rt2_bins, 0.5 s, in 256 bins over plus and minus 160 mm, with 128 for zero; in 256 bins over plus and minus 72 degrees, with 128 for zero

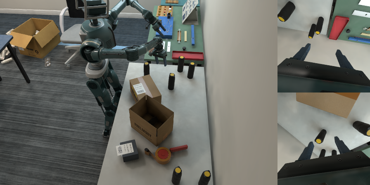R 537 -29 291, 19 -9 -98, -83 51 -21, 70. L 526 299 371, 67 -6 -74, 9 100 0, 85. Base. Camera 623 -1463 1496, -13 67 -73, 99 16 -4

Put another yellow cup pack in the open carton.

0 154 145 106 143 114 86 70 164 112 76 129 134 123 64 128 128 128
